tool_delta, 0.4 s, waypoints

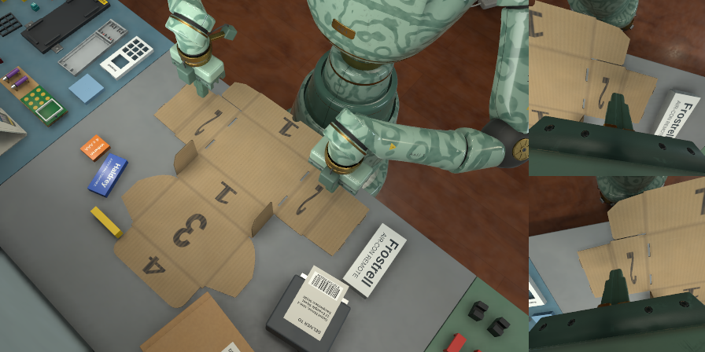R -134 861 604, -1 100 -2, 78 -1 -62, 0. L 147 860 370, -1 100 0, 77 0 -64, 0. Base. Camera 935, 1 91 41, 100 -1 0

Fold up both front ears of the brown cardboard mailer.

R573482502500501500501 L573518502500501500500 B500500500
